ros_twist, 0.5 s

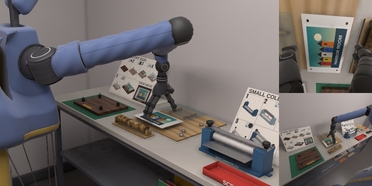R 735 -261 64, 0 0 -100, -100 6 0, 152, tips 0 -100 172, 15 100 172, -15 101 172. Camera -678 -1639 766, 64 71 -29, 74 -67 1

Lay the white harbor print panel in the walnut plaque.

twist: {linear: {x: 0.000, y: 0.000, z: -0.046}, angular: {x: 0.00, y: 0.00, z: 0.00}}
gripper: {position: 0.152}
thumb: {thumb_x: 0.000, thumb_y: 0.006, thumb_z: 0.003}
index: {index_x: 0.000, index_y: -0.009, index_z: 0.006}
middle: {middle_x: 0.000, middle_y: -0.007, middle_z: 0.005}
